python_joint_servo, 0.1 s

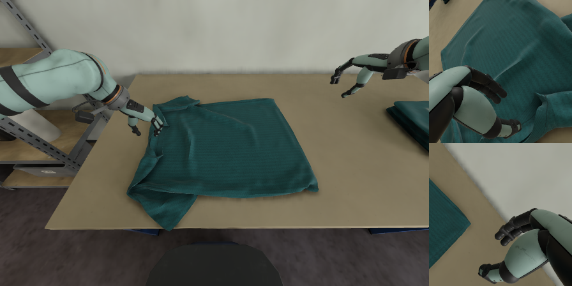R joints 105 101 -83 107 103 -54 40, 576 -365 222, 17 3 -99, 97 17 17, 41, tips 13 13 104, 17 66 105, 4 66 105. L joints 88 79 -67 110 130 -78 -7, 492 212 117, -3 21 -98, -21 96 21, 36, tips 13 -15 105, 18 -64 105, 4 -64 105. Torso joints 159. Base. Head 0 40. Camera 200 0 461, 59 0 -81, 0 -100 0
right.servo_j([1.827, 1.763, -1.449, 1.865, 1.799, -0.943, 0.704])
right.gripper.move(0.041)
right.move_thumb(0.013, 0.013, 0.104)
right.move_index(0.017, 0.066, 0.105)
right.move_middle(0.004, 0.066, 0.105)
left.servo_j([1.535, 1.381, -1.164, 1.919, 2.273, -1.364, -0.128])
left.gripper.move(0.036)
left.move_thumb(0.013, -0.015, 0.105)
left.move_index(0.018, -0.064, 0.105)
left.move_middle(0.004, -0.064, 0.105)
torso.move(0.159)
base.move(0.000, 0.000, 0.000)
head.move(0.000, 0.698)

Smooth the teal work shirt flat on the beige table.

right.servo_j([1.827, 1.764, -1.449, 1.865, 1.799, -0.942, 0.703])
right.gripper.move(0.040)
right.move_index(0.017, 0.066, 0.106)
right.move_middle(0.003, 0.067, 0.105)
left.servo_j([1.553, 1.317, -1.207, 1.947, 2.216, -1.402, -0.068])
